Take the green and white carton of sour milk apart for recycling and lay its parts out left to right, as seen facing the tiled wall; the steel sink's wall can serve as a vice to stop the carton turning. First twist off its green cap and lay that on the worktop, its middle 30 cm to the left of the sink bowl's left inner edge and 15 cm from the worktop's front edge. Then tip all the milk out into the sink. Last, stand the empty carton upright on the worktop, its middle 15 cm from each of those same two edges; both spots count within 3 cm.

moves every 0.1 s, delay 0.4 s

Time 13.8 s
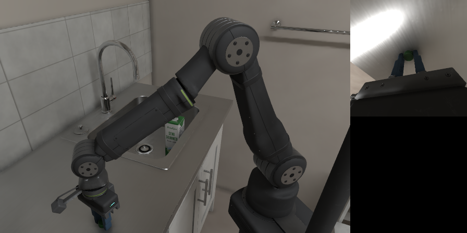C530 R453654363500600500417500556030

R500491501
R500481502500500500540
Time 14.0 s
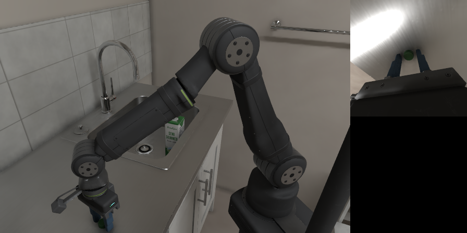C530 R453654363500600500417500556040

R502471505499501502540
R506467511496502504534
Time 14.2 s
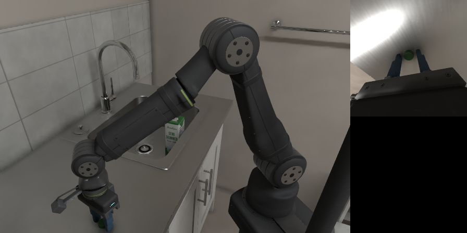C530 R453654363500600500417500556045

R515475526492505509500
R522488540488508513500
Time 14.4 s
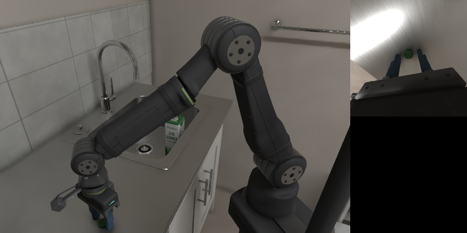C530 R453651363500600500417500556056

R526494546486510515500
R526497547486510515500
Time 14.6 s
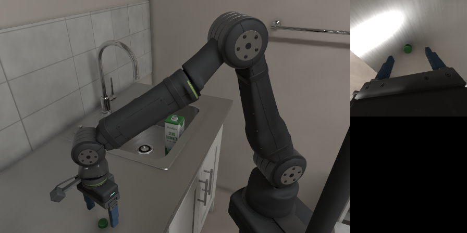C530 R454642365497600497418499557085

R526497548486510515500
R526497549486510515500
